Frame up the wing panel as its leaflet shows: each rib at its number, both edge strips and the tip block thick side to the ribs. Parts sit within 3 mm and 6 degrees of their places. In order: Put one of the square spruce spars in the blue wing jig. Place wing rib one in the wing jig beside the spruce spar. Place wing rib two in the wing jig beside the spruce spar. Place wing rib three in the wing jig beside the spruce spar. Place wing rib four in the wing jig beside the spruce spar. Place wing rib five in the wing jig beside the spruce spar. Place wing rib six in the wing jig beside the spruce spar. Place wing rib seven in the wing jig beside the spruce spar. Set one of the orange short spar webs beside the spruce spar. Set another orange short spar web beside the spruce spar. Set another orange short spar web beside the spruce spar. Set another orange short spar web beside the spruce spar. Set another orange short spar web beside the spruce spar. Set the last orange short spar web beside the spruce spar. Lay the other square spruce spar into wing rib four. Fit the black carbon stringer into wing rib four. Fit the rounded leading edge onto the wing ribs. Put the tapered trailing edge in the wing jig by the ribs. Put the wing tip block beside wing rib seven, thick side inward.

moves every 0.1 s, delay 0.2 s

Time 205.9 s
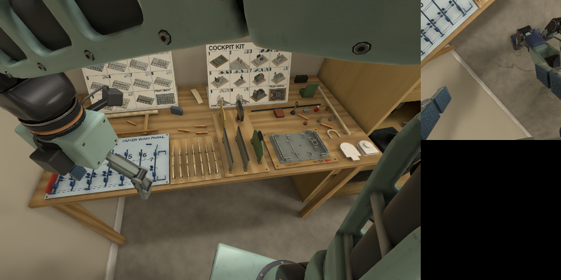C551 R447588292500600501596501473138e527499260 E515551

hold
R501501503500501500500
R503503507500503500500
R505505514500506500500
R508508521500509500500
R511511530500514500500
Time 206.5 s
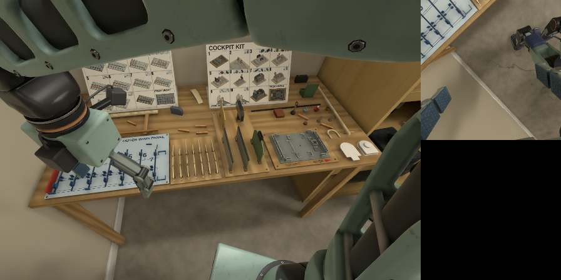C551 R448589294500600501595500470138e527499261 E515551

R514515537500517500500
R517517543500519500500
R518517547500521500500
R518518547501521500500
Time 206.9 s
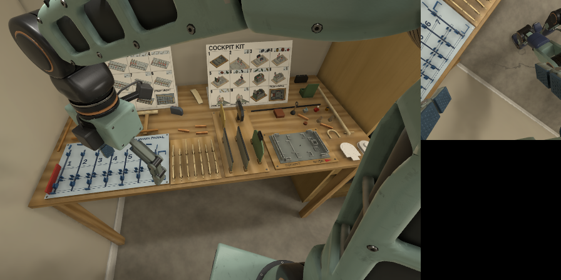C551 R453594309500600500586500449138e527500267 E515551

R518519547501521500460
R518518547501521500460
R518518547501521500460e503512528
R518518548501522500460
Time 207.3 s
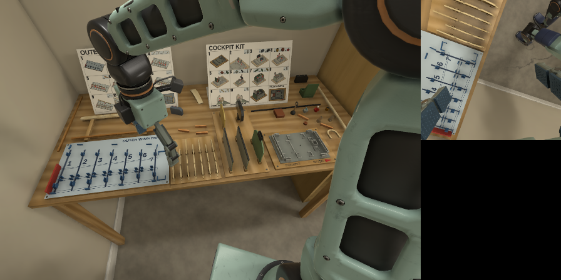C551 R461602329500600500565500424134e527504278 E515551

R519518549501522500460
R517518547501521500460
R517518547501521500460
R518518548501521500460
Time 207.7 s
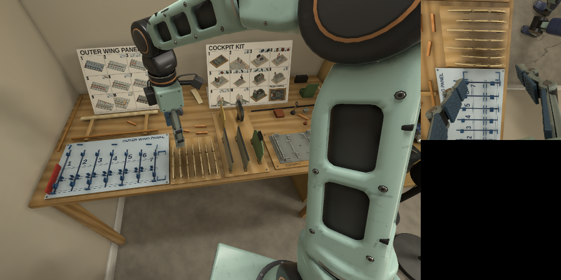C551 R470610350500600500537500407080e528510290 E515551

R518518548501522500461
R517518547501521500500e499524527
R517518547501521500500e499527528
R516516542501519500500e498525524
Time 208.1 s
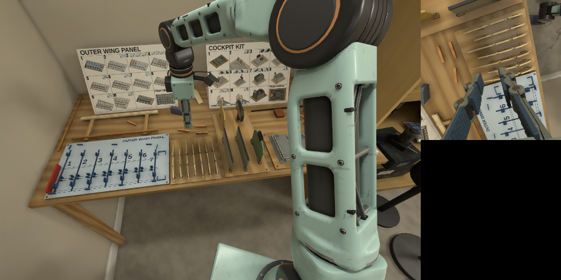C551 R478618371500600500504500400022e527519303 E515551

R513514536501516500500
R509510526501511500500
R506506517502507500500
R503502509501504500500
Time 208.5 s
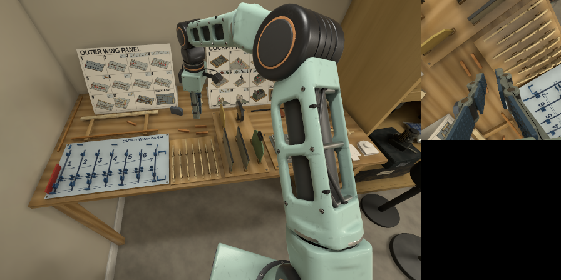C551 R485625389500600499478499402019e526531314 E515551

R500500503501502500500
hold
R500500499
hold
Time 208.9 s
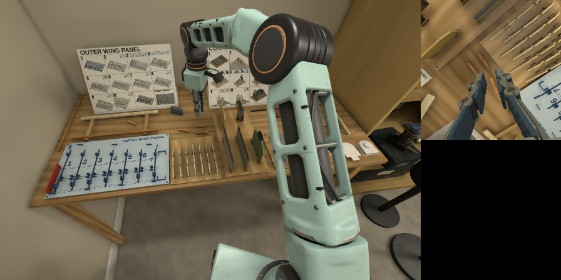C551 R486626392500600500472500404019e525534317 E515551

B502502503
B507507511
B513514521
B520520531
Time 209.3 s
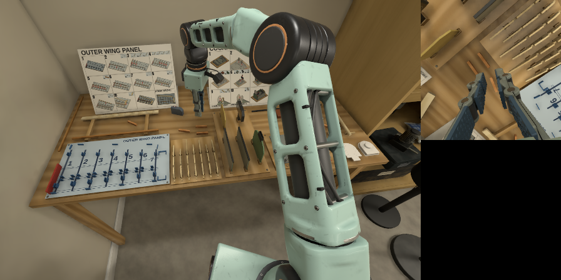C551 R486626392500600501472501404019e526534316 E515551

B525526539
B529530545
B532534551
B533536553
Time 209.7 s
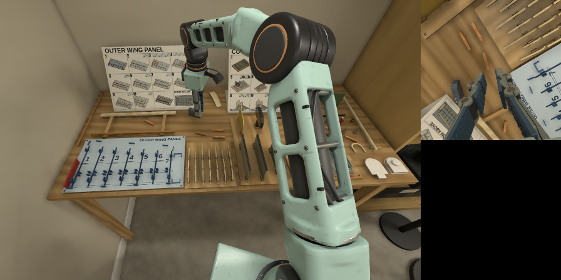C551 R486626392500600501472501404019e528534315 E515551

B533536553
B532534551
B529530547
B525526540
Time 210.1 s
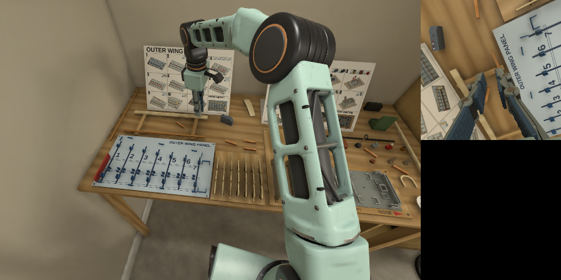C551 R486626392500600501472501404019e528534314 E515551

B520521532
B514515523
B508508513
hold
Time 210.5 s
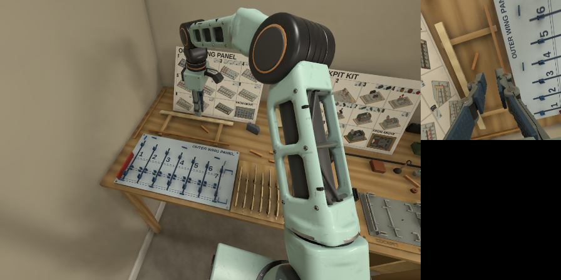C551 R486626392500600500472501404019e527534315 E515551

hold
hold
hold
hold
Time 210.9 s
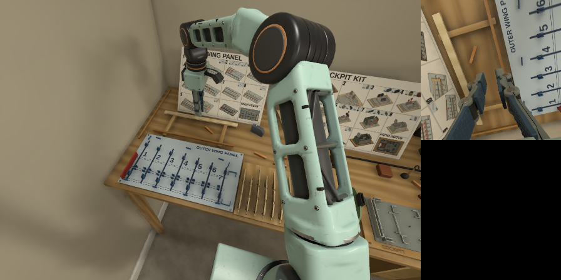C551 R486626392500600501472501404019e525534317 E515551

R500505499
R499513497
R498525495
R497535493
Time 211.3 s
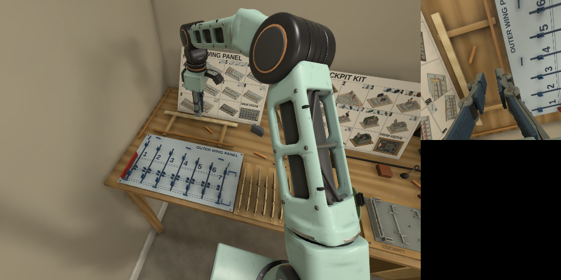C551 R486628392500600501472501404019e525534317 E515551

R496542492
R495543491
R496538492
R498531494
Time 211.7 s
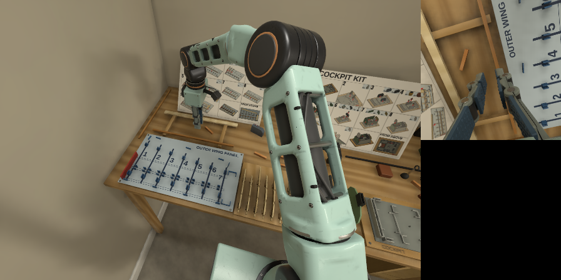C551 R484643389500600500473500404019e524537318 E515551

R498524496500499500500e500510506
R498519497
R499513499
R500509499
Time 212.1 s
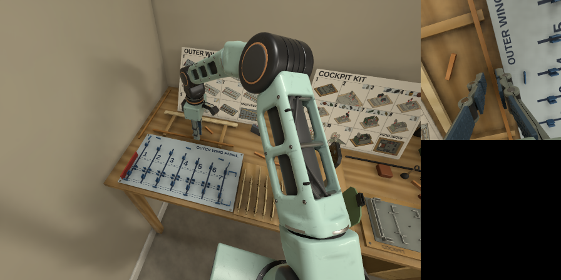C551 R483656386500600500473500404019e523542321 E515551

R500504500
hold
hold
R500500500500500500481
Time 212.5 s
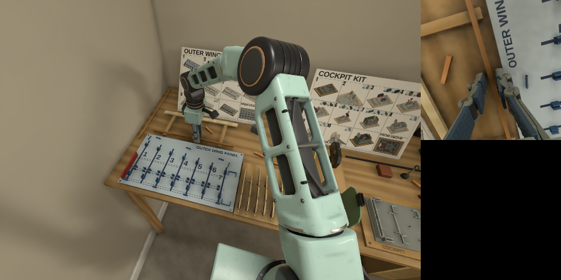C551 R483660386500600500473500404019e522544322 E515551

hold
hold
hold
hold
hold
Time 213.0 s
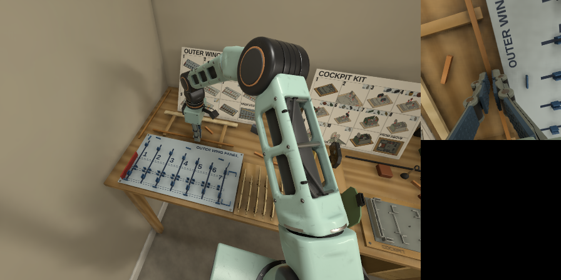C551 R483660386500600500473500404007e522544323 E515551

hold
hold
R500494500
R500488500
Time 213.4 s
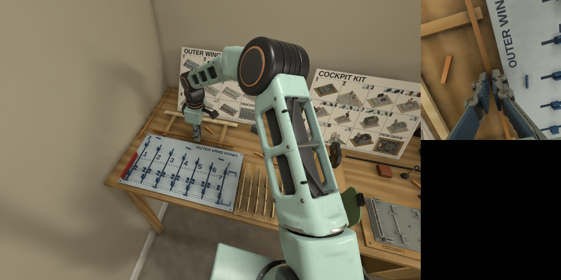C551 R483660386500600500473500404007e522544323 E515551

R500481500
R500478498
R498482490
R496490480
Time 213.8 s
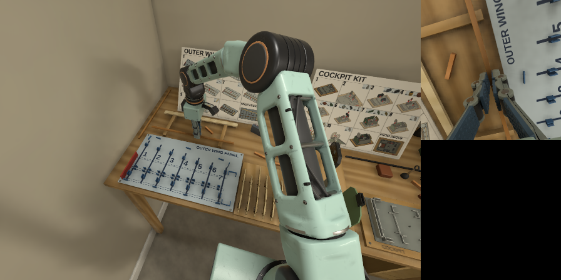C551 R483654386500600501473501404007e523541321 E515551

R492495467
R489498455e500475481
R488499448
R489500446
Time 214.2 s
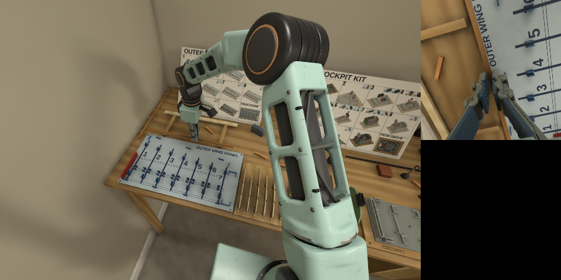C551 R480650375500600501473501404007e522533315 E515551

R488500446
R487500447
R489500453e495485481
R491502461
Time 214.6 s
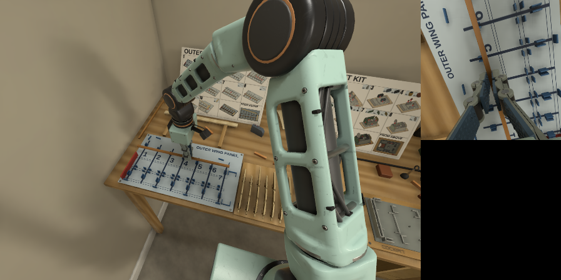C551 R475650352500600501473501404007e520522305 E515551

R494505474
R497509487e489499494
R499512496
R499513499
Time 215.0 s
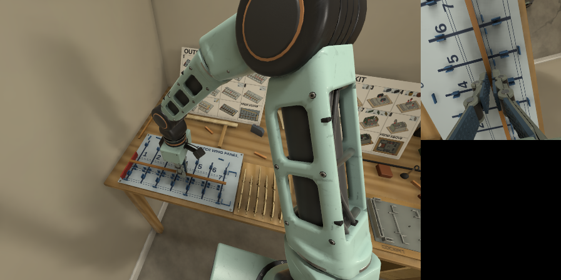C551 R471651337500600501473501404007e517517298 E515551

R500509500
hold
hold
hold
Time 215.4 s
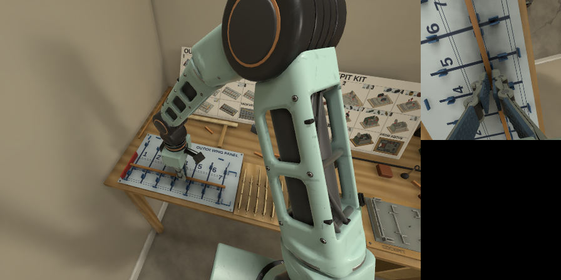C551 R471656336500600500474500404007e514519299 E515551

Re497498497
R499502500
R497504500501500500500
R497505501
R499505501e495502500
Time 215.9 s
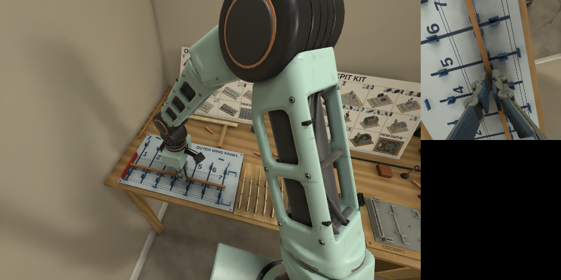C551 R471656336500600500473500404007e512519299 E515551

R500505501e495502500
R500505500e495502500
R500506500e496502501
R500506500e497502502
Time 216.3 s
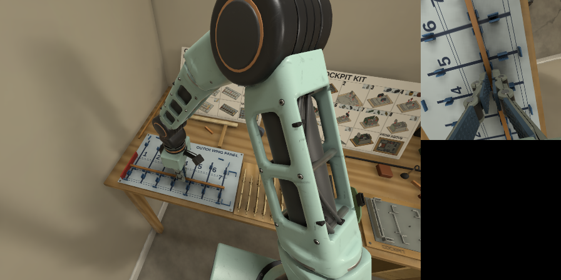C551 R470658336500600501474501404007e510520299 E515551

R500505500e497502502
R500504500e498502501
R500502500500501501500e499501500
Re500501501
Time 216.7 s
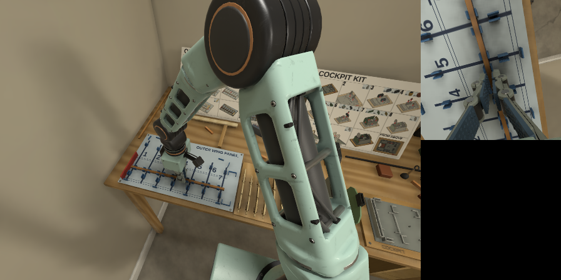C551 R470661336500600501474501404007e509521300 E515551

hold
hold
E495500
E476502
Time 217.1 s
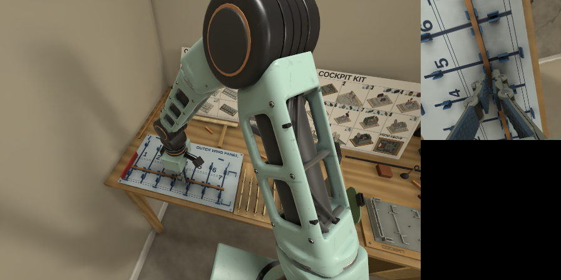C551 R470661337500600501473501404007e508521300 E515551

E452503
E438504
E444503
hold
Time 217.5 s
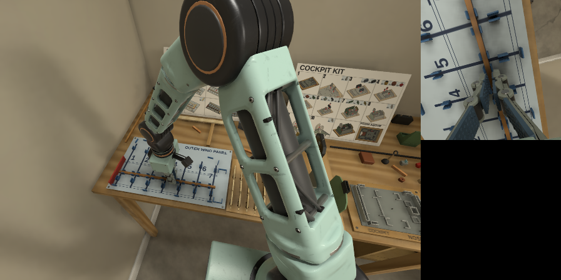C551 R457661333500600501485501401007e500521301 E509551

hold
hold
hold
hold
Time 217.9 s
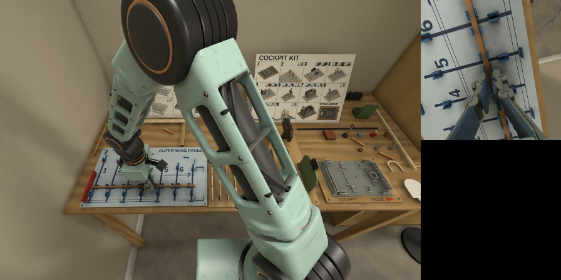C552 R441660326500600501500501400007e488521301 E500552

hold
hold
R500500500500500500500
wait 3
R500500500500500500514
R500500500500500500508
hold
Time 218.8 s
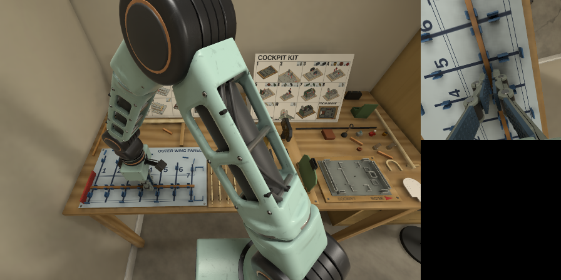C552 R441660325500600501501501400007e488521301 E499552

hold
R500499500
R500495500
R500489500
R501482500500500500503
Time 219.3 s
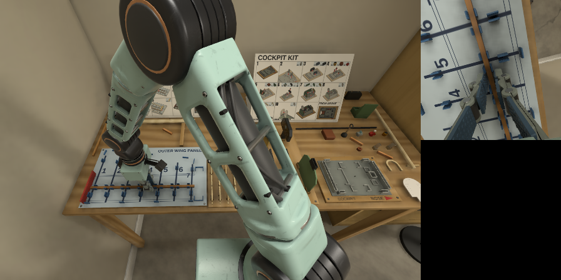C552 R441660325500600501501501400015e488520300 E499552

R505479501500497500503
R514482503500491500496
R525488506500484500500
R536494509499477500500
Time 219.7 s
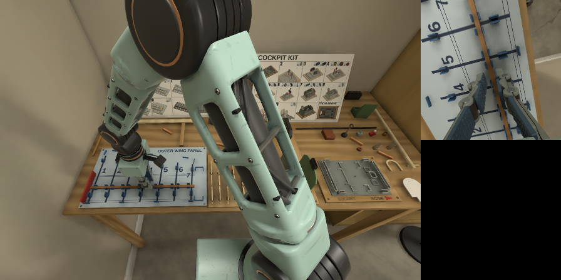C552 R442653326499600501503501400018e492516298 E499552

R545497511499471500500
R550499512500468500500
R552500512500467500500
R552500512500466499500e537495506
